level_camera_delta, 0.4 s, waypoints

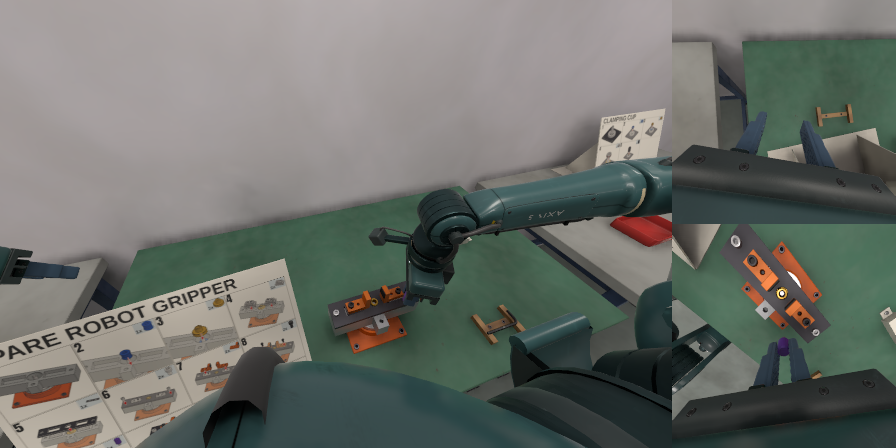R 148 410 232, -1 100 1, 21 -1 98, 15. L -488 323 225, 1 87 49, 100 -1 0, 48. Base. Head -17 43. Camera 1427, 0 68 73, 100 0 0

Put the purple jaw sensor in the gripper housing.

R458521487499465501485 L500500500 B500500500
